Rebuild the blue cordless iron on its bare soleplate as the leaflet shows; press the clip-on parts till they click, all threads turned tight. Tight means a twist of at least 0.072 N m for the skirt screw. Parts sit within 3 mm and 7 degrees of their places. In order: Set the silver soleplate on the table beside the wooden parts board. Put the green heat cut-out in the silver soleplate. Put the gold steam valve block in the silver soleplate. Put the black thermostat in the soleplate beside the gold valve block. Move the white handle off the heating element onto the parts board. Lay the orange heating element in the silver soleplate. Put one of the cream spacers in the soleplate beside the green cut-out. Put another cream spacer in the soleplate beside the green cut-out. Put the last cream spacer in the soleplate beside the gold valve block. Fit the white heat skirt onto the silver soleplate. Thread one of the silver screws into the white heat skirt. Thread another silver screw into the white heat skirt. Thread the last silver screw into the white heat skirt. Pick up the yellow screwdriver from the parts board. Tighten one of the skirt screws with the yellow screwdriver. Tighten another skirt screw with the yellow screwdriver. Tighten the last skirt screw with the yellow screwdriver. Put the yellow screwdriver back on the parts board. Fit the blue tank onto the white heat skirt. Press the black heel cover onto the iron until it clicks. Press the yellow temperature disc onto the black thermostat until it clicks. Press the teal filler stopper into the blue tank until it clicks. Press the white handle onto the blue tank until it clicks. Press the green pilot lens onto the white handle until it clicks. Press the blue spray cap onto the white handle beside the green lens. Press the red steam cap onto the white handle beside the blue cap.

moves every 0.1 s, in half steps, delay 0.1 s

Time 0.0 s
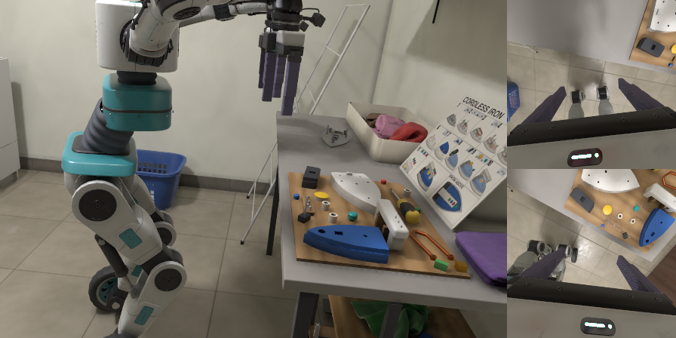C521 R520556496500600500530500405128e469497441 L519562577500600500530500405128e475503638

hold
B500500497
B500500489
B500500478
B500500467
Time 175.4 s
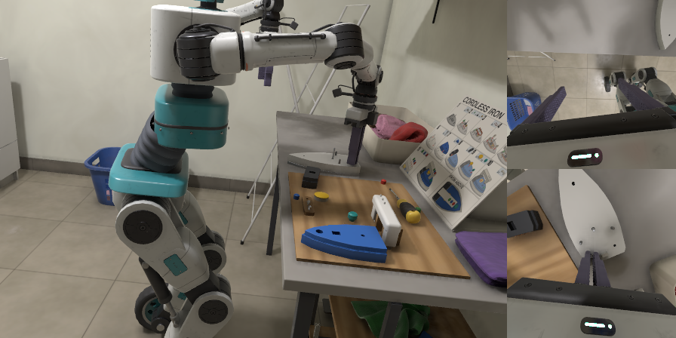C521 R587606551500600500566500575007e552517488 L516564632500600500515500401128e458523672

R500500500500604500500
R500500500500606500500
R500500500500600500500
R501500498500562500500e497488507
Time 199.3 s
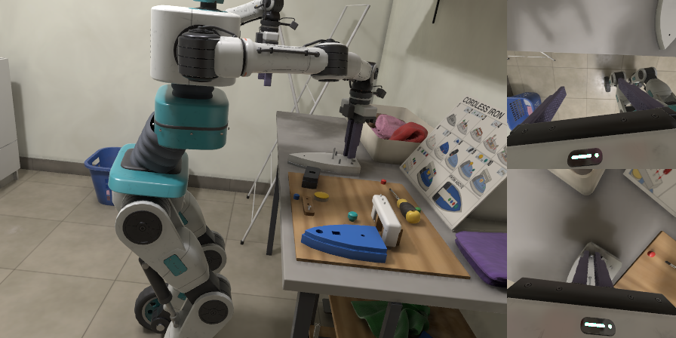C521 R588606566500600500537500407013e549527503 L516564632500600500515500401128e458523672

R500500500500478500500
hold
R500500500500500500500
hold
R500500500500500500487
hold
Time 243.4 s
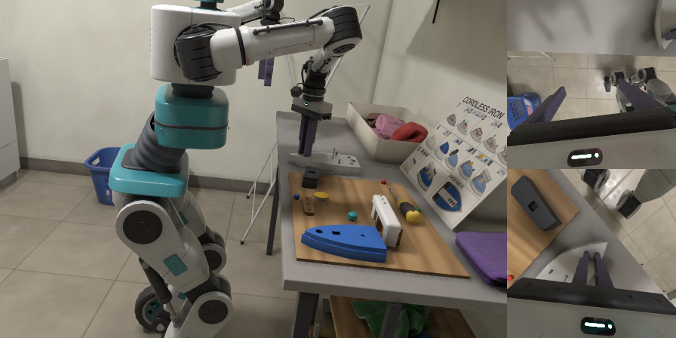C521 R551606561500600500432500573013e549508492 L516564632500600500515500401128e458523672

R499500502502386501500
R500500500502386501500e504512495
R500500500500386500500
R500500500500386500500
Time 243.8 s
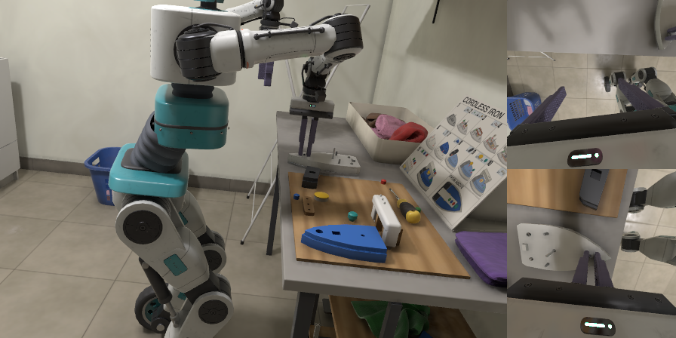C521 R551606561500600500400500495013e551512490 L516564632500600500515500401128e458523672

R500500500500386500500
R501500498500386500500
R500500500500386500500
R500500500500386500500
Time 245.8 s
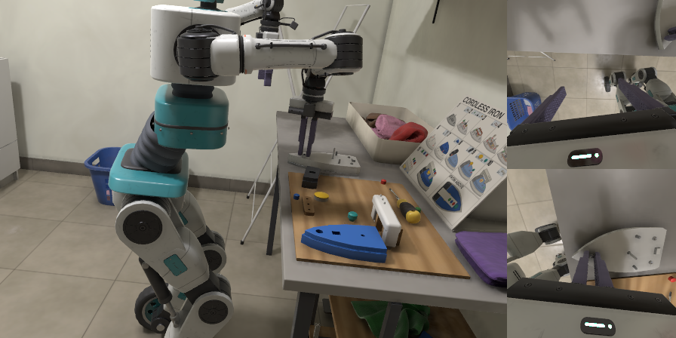C521 R551606561500600500596500471013e552521488 L516564632500600500515500401128e458523672

hold
R500500500500508500500
R500500500500548500500
R500500500500590500500
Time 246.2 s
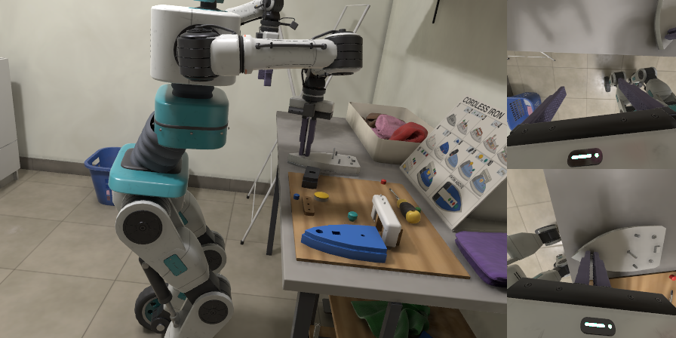C521 R551606561500600500595500469007e552521488 L516564632500600500515500401128e458523672

R500500500500610500500
R500500500500614500500e498486506
R500500500500614500500
R500500500500614500500
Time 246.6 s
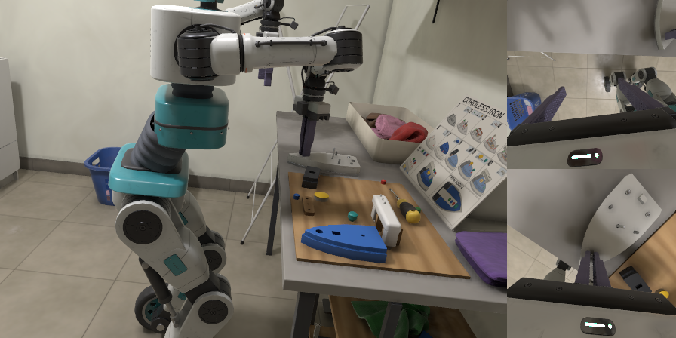C521 R551606561500600500547500412007e552519488 L516564632500600500515500401128e458523672

R500500500500616500500
R500500500500616500500
R500500500500614500500e497488503
R500500500500614500500
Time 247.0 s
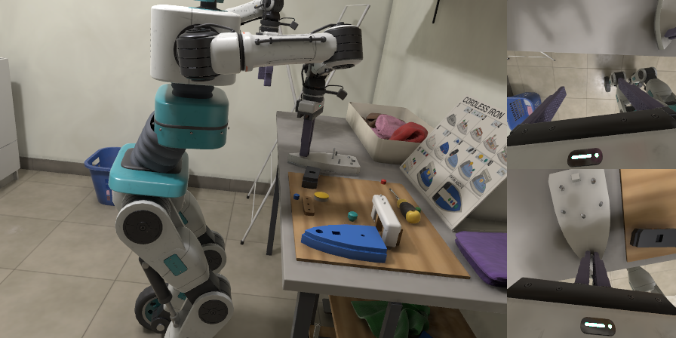C521 R551606561500600500462500407007e552517489 L516564632500600500515500401128e458523672

R500500500500614500500
R500500500500614500500e496482505
R500500500500614500500
R500500500500614500500
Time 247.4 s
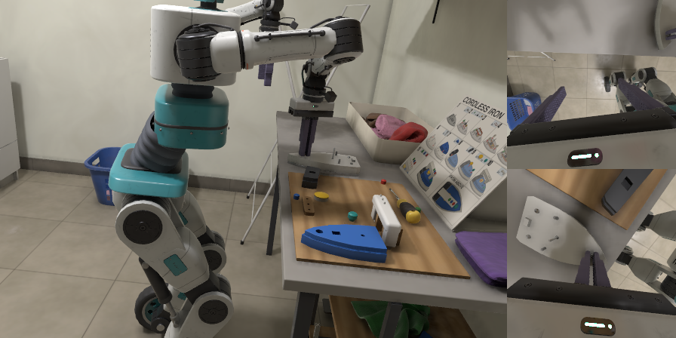C521 R551606561500600500402500479007e551514490 L516564632500600500515500401128e458523672

R500500500498616499500
R500500500498616499500
R500500500500614500500
R500500500500614500500e492478509
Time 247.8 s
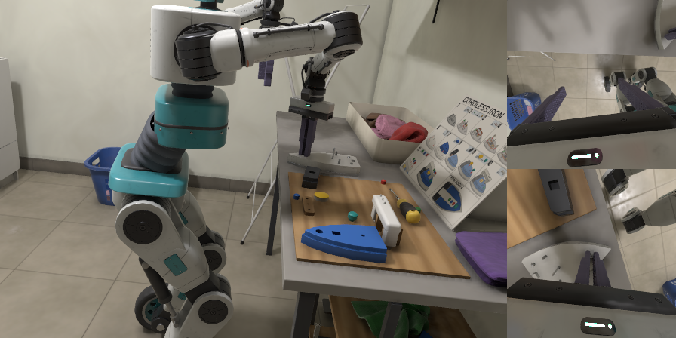C521 R551606561500600500415500553007e550511491 L516564632500600500515500401128e458523672

R500500500500614500500
R500500500498614499500
R500500500498614499500
R500500500500614500500
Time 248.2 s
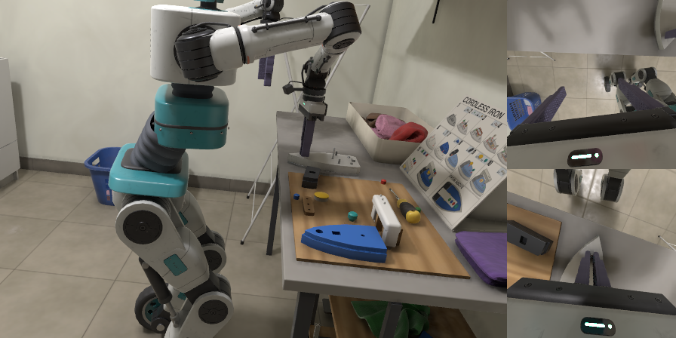C521 R551606561500600500486500599007e549506493 L516564632500600500515500401128e458523672

R500500500500614500500
R500500500498614499500
R500498500498616499500e482468519
R500498500500608500500
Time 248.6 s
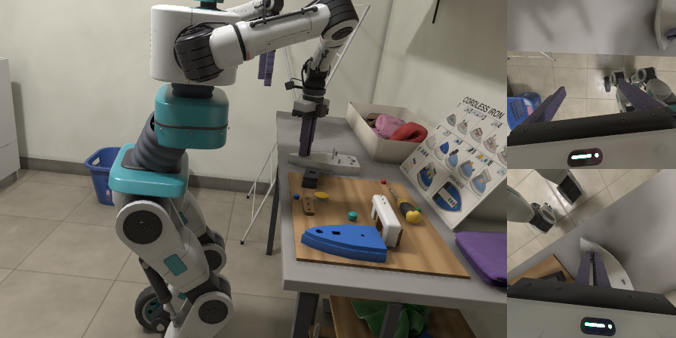C521 R551606561500600500574500567007e546502495 L516564632500600500515500401128e458523672

R500498500500566500500
R500498500500522500500
hold
hold
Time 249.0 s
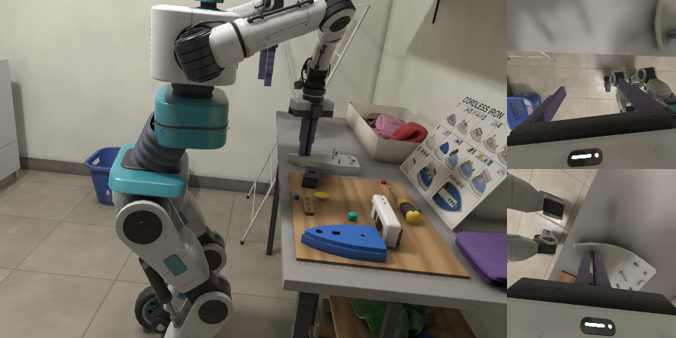C521 R551606561500600500595500532007e544498498 L516564632500600500515500401128e458523672

hold
hold
hold
hold
R500498500500500500510
R500498500500500500506
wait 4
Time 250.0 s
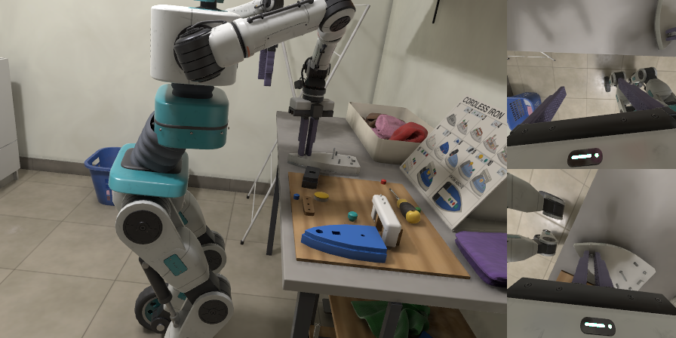C521 R551606561500600500595500532013e544498498 L516564632500600500515500401128e458523672

R500500500500474500500
R499500502500428500500
R500500500500396500500
R500500500500386500500
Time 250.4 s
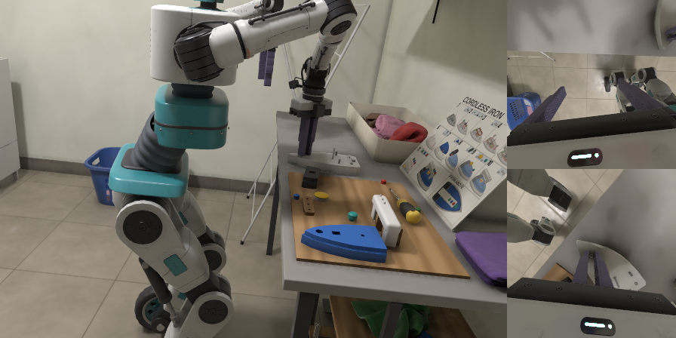C521 R551606561500600500577500563013e545499497 L516564632500600500515500401128e458523672

R500500500500386500500
R500500500500386500500
R500500500500386500500
R500500500500386500500
